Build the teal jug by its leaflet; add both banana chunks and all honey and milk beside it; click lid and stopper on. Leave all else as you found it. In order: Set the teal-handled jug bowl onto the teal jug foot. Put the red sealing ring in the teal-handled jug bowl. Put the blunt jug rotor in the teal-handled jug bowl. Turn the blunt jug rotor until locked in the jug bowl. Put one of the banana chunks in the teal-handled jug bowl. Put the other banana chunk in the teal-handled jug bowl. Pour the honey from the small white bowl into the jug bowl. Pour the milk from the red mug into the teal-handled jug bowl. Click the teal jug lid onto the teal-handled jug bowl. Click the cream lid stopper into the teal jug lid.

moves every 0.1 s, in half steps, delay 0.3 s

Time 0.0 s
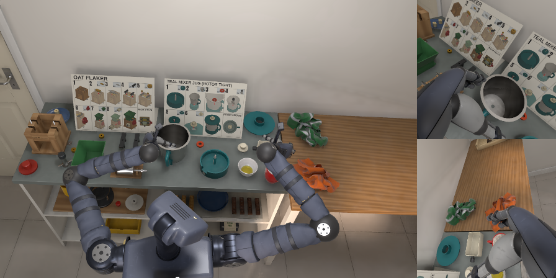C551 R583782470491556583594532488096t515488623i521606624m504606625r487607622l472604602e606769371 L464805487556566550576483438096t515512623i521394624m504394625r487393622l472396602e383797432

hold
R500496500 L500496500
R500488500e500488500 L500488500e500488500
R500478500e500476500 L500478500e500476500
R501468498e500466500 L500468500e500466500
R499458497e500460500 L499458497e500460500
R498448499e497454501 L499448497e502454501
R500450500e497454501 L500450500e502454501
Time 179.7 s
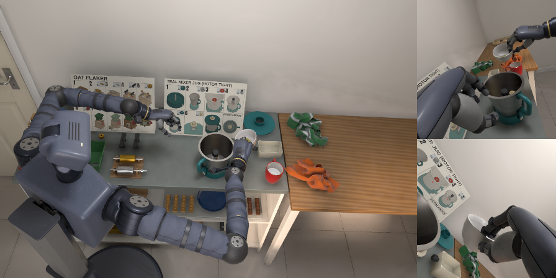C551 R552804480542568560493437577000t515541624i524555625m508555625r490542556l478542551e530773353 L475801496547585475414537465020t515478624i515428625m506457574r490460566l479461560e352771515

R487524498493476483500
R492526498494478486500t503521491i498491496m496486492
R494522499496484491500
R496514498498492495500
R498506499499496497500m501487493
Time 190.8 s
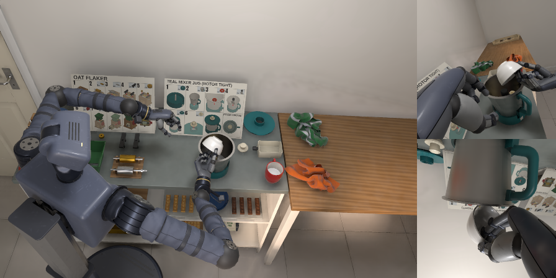C551 R520809477542439567467559574000t516540624i524554625m507555625r490543556l478542551e525793356 L475801496547585475414537465020t515478624i515428625m506457574r490460566l479461560e352771515

hold
hold
R501498498500500504500
R503496499499500511500
R504492500500500518500
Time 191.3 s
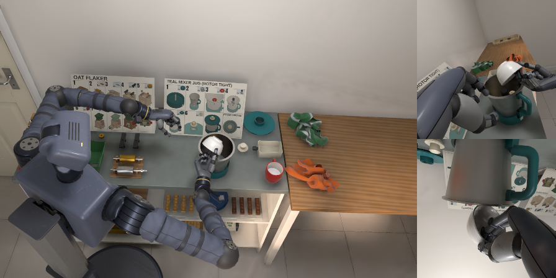C551 R520809477542439567467559574000t516540624i524554625m507555625r490543556l478542551e525793356 L475801496547585475414537465020t515478624i515428625m506457574r490460566l479461560e352771515

R506490501500502527500
R509488500499502533500
R512486499498500535500
R512486499498500535500
R511490501498500535500
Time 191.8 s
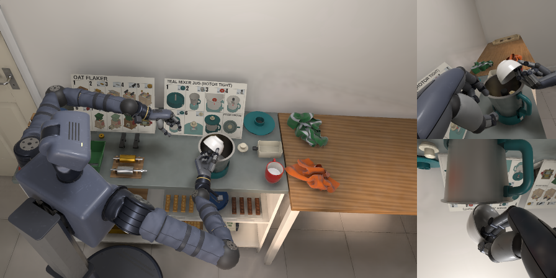C551 R522808477550446567460554574000t516540624i524554625m507555625r490543556l478542551e525792355 L475801496547585475414537465020t515478624i515428625m506457574r490460566l479461560e352771515

R513490502500500536500
R513492500500500536500
R514492498500500536500t502523489m498488494
R515492501500500536500
R517492502498500535500
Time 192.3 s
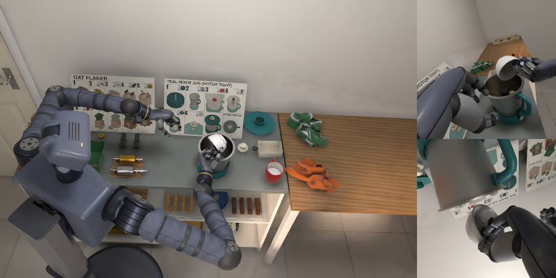C551 R526806477566467568444539573000t516540624i524554625m507555625r490543556l478542551e526788353 L475801496547585475414537465020t515478624i515428625m506457574r490460566l479461560e352771515

R518494500497500537500m500489495
R518498500499500538500
R518498500500500536500
R518498500498500535500
R520498501498500535500t503522490i498493497m499487493
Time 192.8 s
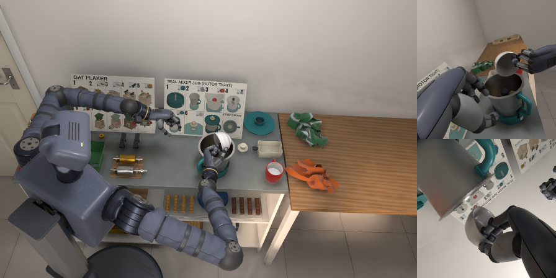C551 R530806477573490568435520573000t515541624i524554625m505555626r490543556l478542551e527783351 L475801496547585475414537465020t515478624i515428625m506457574r490460566l479461560e352771515

R520500501500500536500
R520500501500500536500
R518502500498500535500
R518502500498500535500
R518502500499500538500
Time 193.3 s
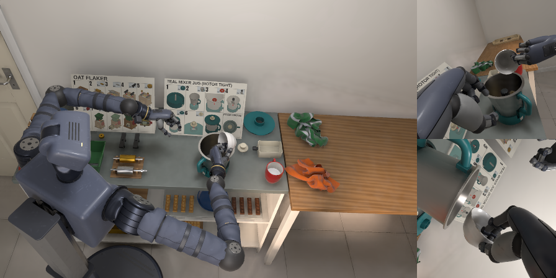C551 R536807477572516568431497573000t515541624i524554625m506556626r490543556l478542551e528780350 L475801496547585475414537465020t515478624i515428625m506457574r490460566l479461560e352771515

R520502501499500538500
R521500502500500536500
R521496502498500535500
R520492501498500535500
R521488499500500536500
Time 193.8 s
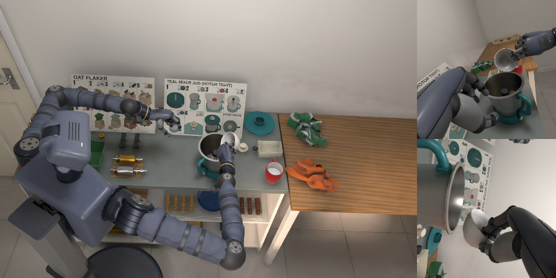C551 R541809478560544567437472573000t515541624i524554625m506556626r490543556l478542551e528777350 L475801496547585475414537465020t515478624i515428625m506457574r490460566l479461560e352771515

R518484500501504534500
R518474500502508532500
R513464500504514529500
R511454501506520523500
R510456503507526521500t503521491i498491496
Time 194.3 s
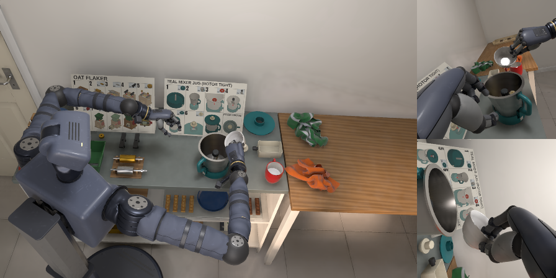C551 R546807478542561567451454574000t515541624i524555625m506556626r490543556l478542551e530769352 L475801496547585475414537465020t515478624i515428625m506457574r490460566l479461560e352771515

R513462504508528520500
R517488506510528521500e500516504
R519512507510528521500
R515532505509530518500
R512550504509530518500
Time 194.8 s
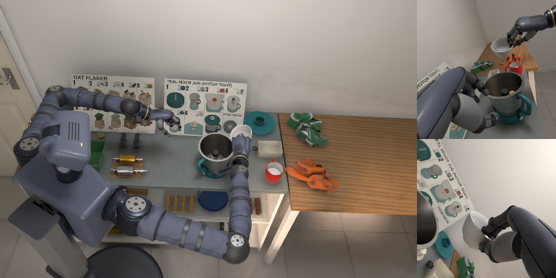C551 R550797478540567562479441578000t515541624i523555625m506556626r490543556l478542551e530767351 L475801496547585475414537465020t515478624i515428625m506457574r490460566l479461560e352771515

R507556504510530521500
R507558504510530521500
R505560503508528520500
R504562502508528520500
R502562501507528517500
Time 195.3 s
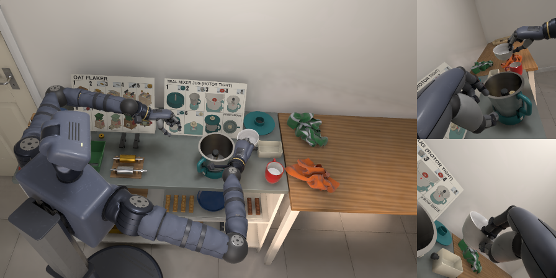C551 R554807479543571556514433573000t515541624i523555625m506556626r490543556l478542551e530776355 L475801496547585475414537465020t515478624i515428625m506457574r490460566l479461560e352771515

R500568500505526516500e493538528
R499574502505518512500e491540527
R501584503504512509500e487546522 L500500500
R500592500e483548521
R501592498502502501500t503520491m499486492e480546517
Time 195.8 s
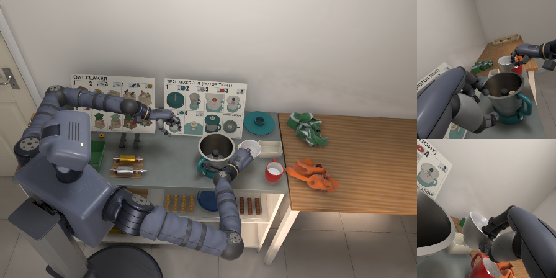C551 R555826480544575550544434561000t515541624i523555625m506556626r490543556l478542551e528787362 L475801496547585475414537465020t515478624i515428625m506457574r490460566l479461560e352771515

R499584497e480542517
R498568499
R497548501i498489496m502489494
R498530499
R501516498
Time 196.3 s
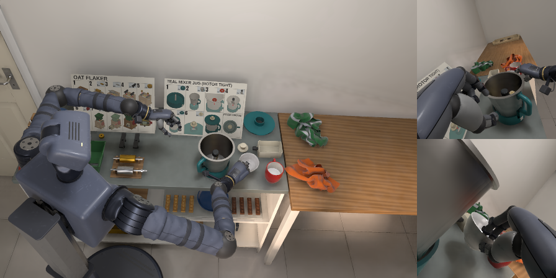C551 R556850480543575550550434556000t515541624i523556625m503555625r490543556l478542551e524800367 L475801496547585475414537465020t515478624i515428625m506457574r490460566l479461560e352771515

R500506500t501515494i499492497m500490495
R500502500t500505498i500497499m499497498
Rt500499500i500501500m499501500
Rt500498500i499502500m499502500
Rt500497500i499503500m499502500
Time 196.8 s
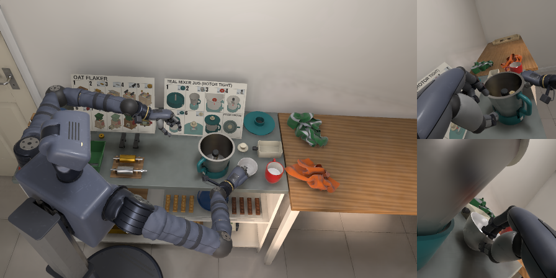C551 R556859480543575550550434556000t515541624i524556625m506555626r490543556l478542551e521804369 L475801496547585475414537465020t515478624i515428625m506457574r490460566l479461560e352771515

Rt500496500i500504500m499503499
Rt500488500i500510500m500510499r500498503l501498502
Ri500508500m501509499r500499503l501497503
Ri500505500m501505500r500498507l500498505
Rt500497501m501501500r500500504
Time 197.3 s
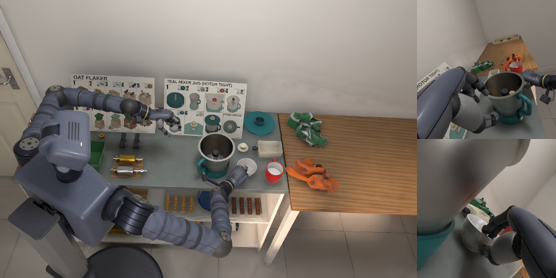C551 R556859480543575550550434556007t515537624i523559625m505560626r490543556l478542551e521804369 L475801496547585475414537465020t515478624i515428625m506457574r490460566l479461560e352771515

Rr500500504l500500502
Rr500500502l501500502
Rr500500502
Rr500500502l501500502
hold
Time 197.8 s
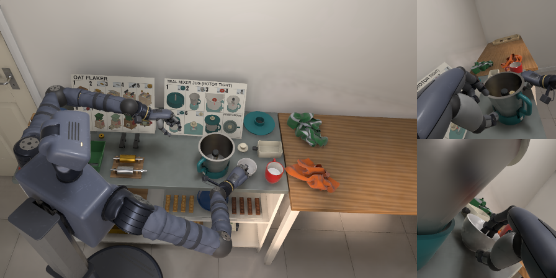C551 R556859480543575550550434556026t515526624i523567625m506568625r490541563l478539556e521804369 L475801496547585475414537465020t515478624i515428625m506457574r490460566l479461560e352771515

Rr500499501l500500501
Rl500500501
hold
hold
hold
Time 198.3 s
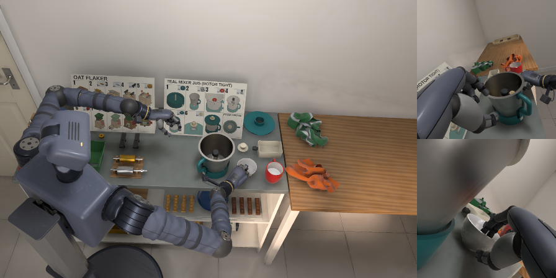C551 R556859480543575550550434556026t515526625i523567625m506568625r490541566l479539559e521804369 L475801496547585475414537465020t515478624i515428625m506457574r490460566l479461560e352771515

R500494500
R498486499
R500470500
R500456500
R500450500
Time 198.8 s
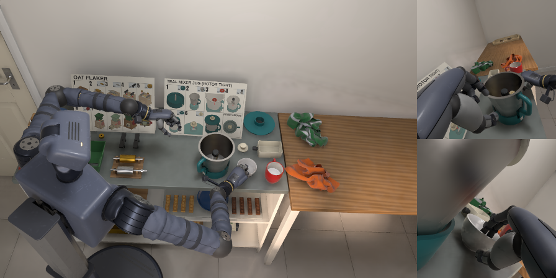C551 R556858480543575550550434556026t515526625i523567625m506568625r490540566l479539559e521804369 L475801496547585475414537465020t515478624i515428625m506457574r490460566l479461560e352771515

R500450500
R500460500
R500472500
R500486500
hold
